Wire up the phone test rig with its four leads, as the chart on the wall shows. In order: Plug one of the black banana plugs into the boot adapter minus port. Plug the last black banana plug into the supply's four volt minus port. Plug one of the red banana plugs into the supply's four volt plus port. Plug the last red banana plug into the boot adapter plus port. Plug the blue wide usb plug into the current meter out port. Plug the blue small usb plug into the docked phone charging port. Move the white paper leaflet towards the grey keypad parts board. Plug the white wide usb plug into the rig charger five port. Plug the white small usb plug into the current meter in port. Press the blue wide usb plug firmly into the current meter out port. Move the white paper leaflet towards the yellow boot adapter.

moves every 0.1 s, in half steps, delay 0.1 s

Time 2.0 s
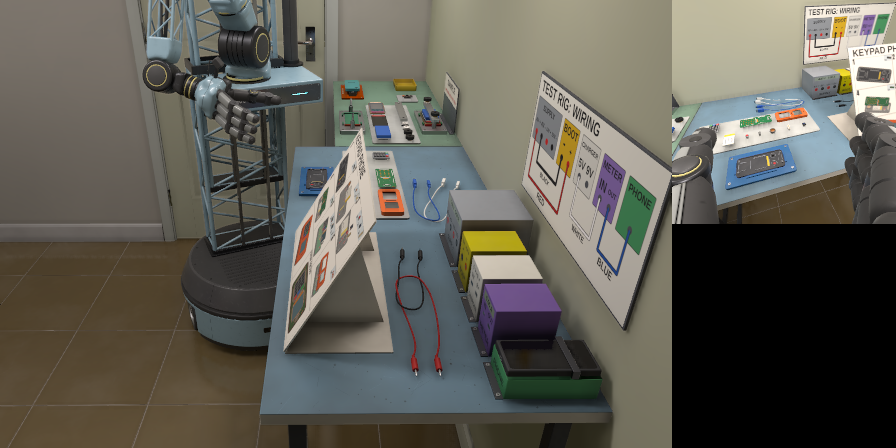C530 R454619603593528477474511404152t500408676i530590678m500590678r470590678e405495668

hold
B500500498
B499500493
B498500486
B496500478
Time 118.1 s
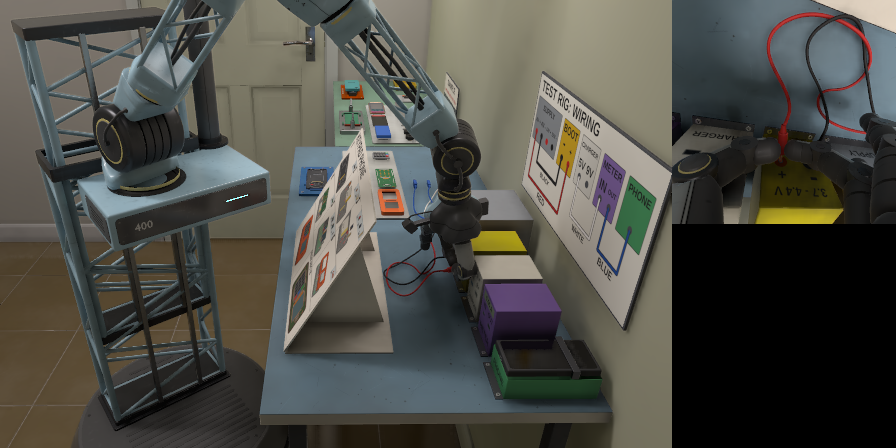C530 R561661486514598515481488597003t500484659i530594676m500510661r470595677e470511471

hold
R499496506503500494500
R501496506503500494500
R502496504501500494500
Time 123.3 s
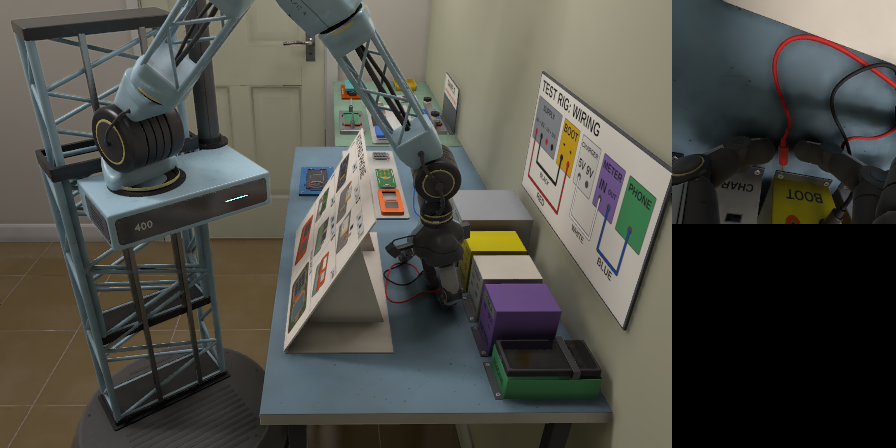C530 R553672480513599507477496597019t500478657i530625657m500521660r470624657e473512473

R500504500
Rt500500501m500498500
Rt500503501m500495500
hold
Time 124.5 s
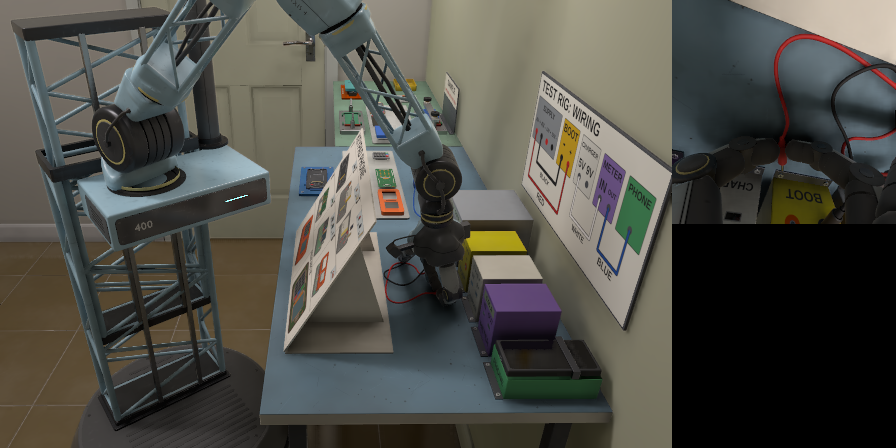C530 R553672480513599507476496597005t500483658i530625657m500512660r470624657e473512473

Rt500503499i500493506r500493506
Ri500492506m500495498r500492506
Rr500492506
Ri500492506r500492506
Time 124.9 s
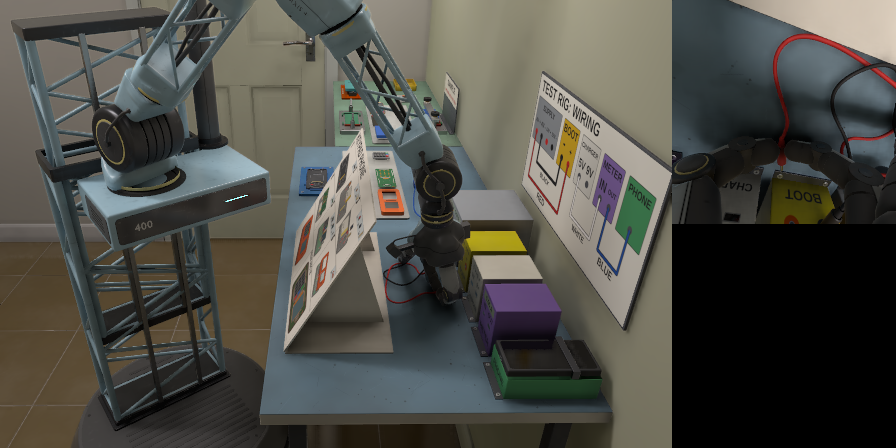C530 R553672480513599508476495597004t500483657i530622659m500511660r470616664e473512473

Rr500492505
hold
hold
Ri500492506r500495503
R500498498r500497502
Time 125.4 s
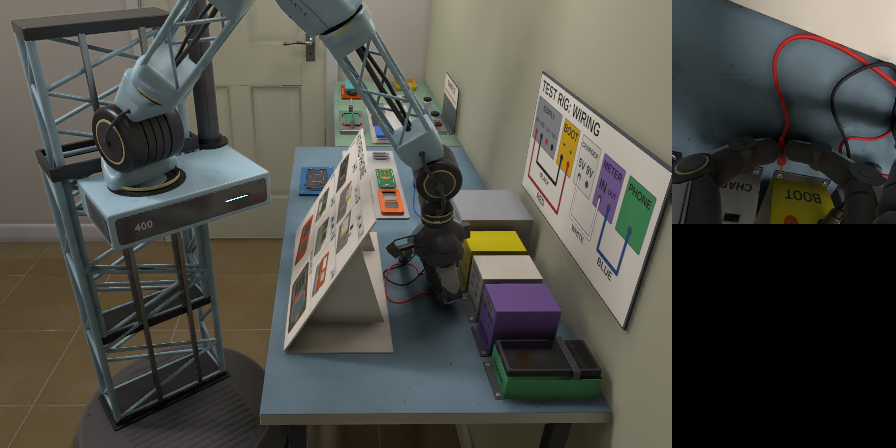C530 R553672481512599508476495597004t500483657i530621659m500511660r470607670e473512473

R500488500r500501499
R500476500500502500500r500504497
R500468502502504500500t500503499i500495504m500495497r500506496
R501460506506508501500t500504499i500496503m500494497r500503498
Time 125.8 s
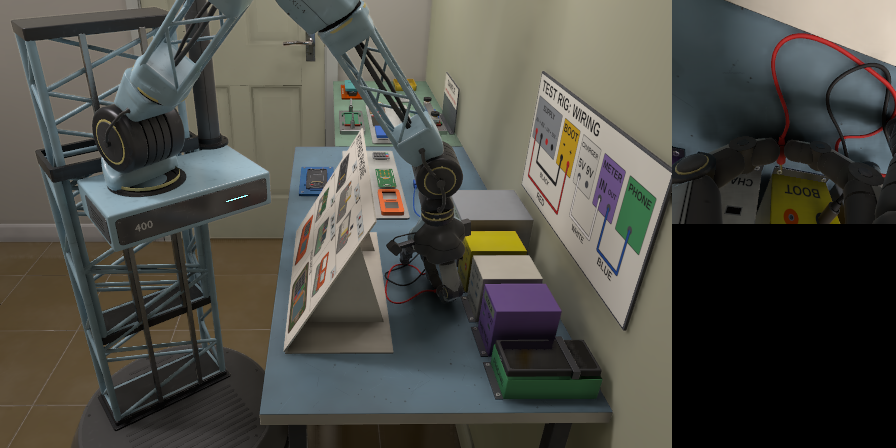C530 R553670481512599508476495597003t500483657i530615664m500510660r470607670e472511473

R501454512508512499500i500495504m500493496
R504456519508516499500t500505498i500495504m500492496r500498501
R507472525508516497500i500493504m500491496r500495503
R510490521506514497500i500493504r500492505
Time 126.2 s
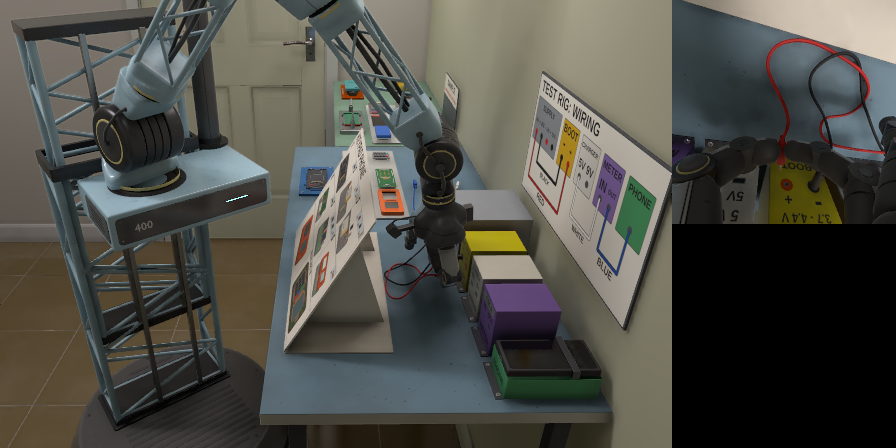C530 R553663482513598511482491598003t500484658i530611668m500510660r470610668e466507473

R507500511t500506497i500493504m500491495r500492504
Ri500492504m500489494r500492504
Rt500504498i500492504m500493496r500492504
Rm500494496
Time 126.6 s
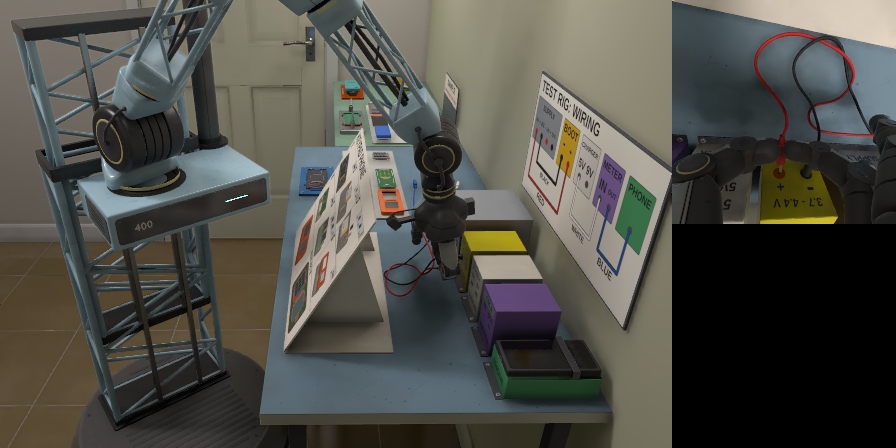C530 R555660486516598513490488599002t500484658i530602673m500510660r470600673e466507474

Ri500496502
R500498500502500502500
R500498500503500504500
R502500500505500507500
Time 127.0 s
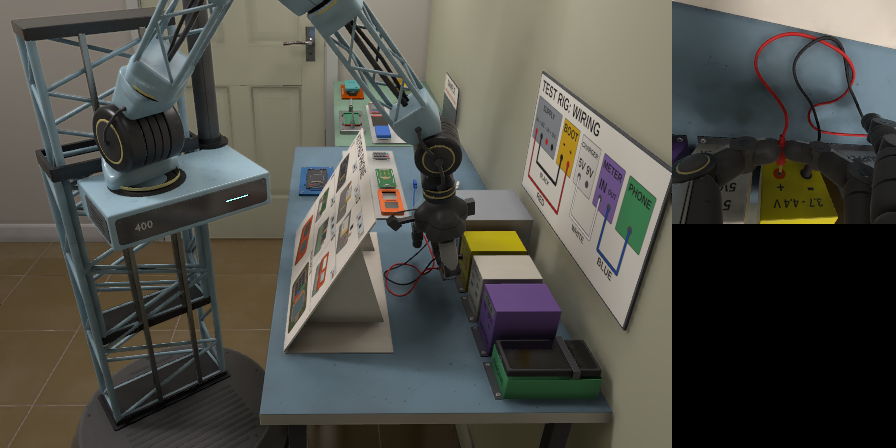C530 R555660486515598514490488599003t500484658i530596676m500510660r470595676e466507474

R504500500505498507500
R502500500505498509500
R502500500505500509500
R502500498507500507500
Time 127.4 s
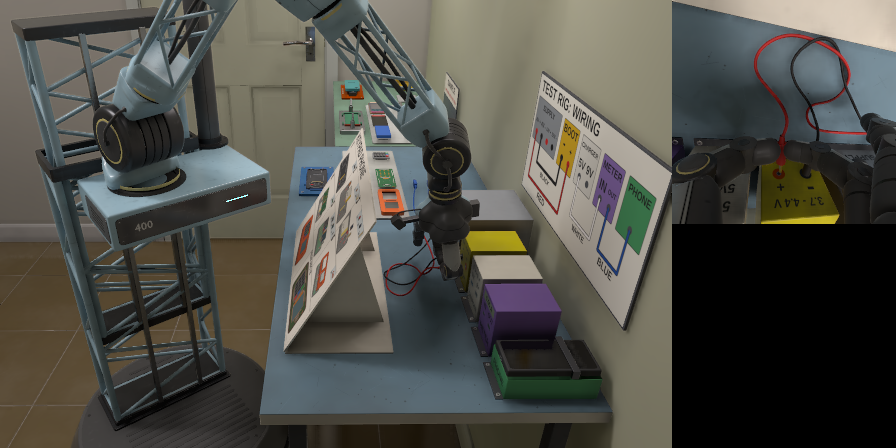C530 R555660486510598517490484598003t500484658i530595676m500510660r470595676e467509471

R502500500507500507500
R502500498505500507500
R504500500505500507500
R502500500505498507500
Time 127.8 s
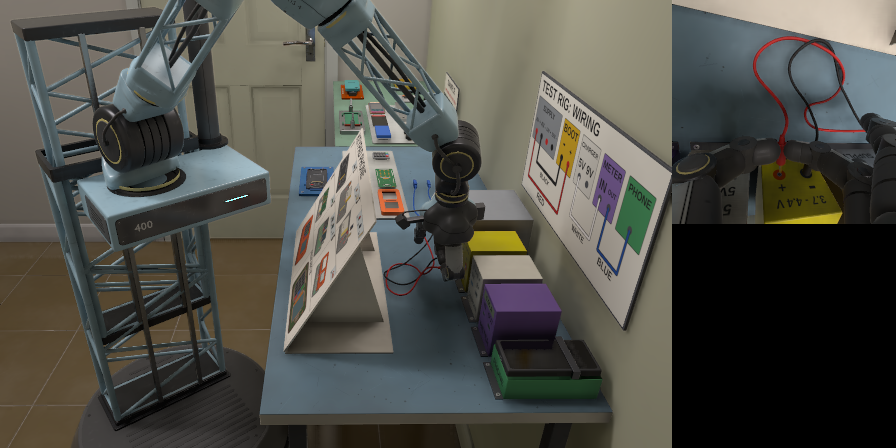C530 R556660486506598521491480597003t500484658i530595676m500510660r470595676e469512468

R502500498505500507500
hold
hold
hold
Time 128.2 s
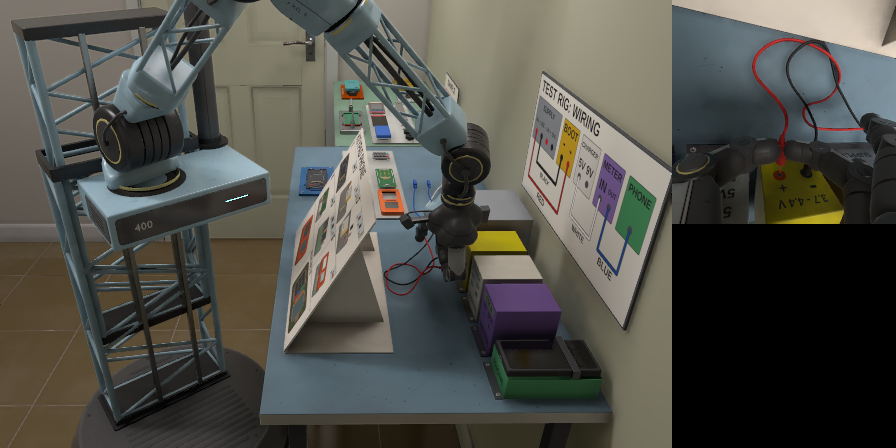C530 R556660486501597524492476597003t500484658i530595676m500510660r470595676e470514466

hold
R502498498
R506498499
R506500501500498502500
R504502502
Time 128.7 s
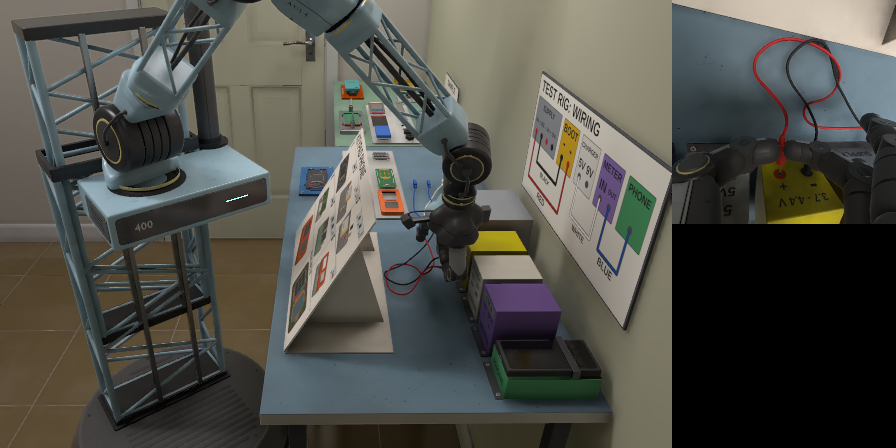C530 R557660486502597524492476597003t500484658i530595676m500510660r470595676e470514466

R502502502500500500500
R502502500
R502500498
R504500498
